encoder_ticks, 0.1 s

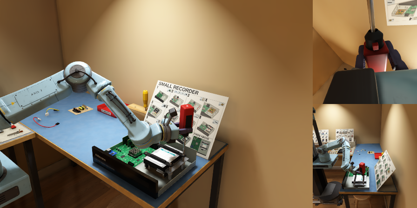R joints 14 66 -49 90 10 -70 -112, 647 -484 204, 86 -51 -5, 51 86 1, 41. Torso joints 537. Base. Camera -118 -935 656, 72 58 -37, 63 -78 2
2208,2798,1492,3071,2159,1250,775,41,537,0,0,2048

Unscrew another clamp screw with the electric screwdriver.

2208,2806,1493,3068,2159,1252,771,32,537,0,0,2048
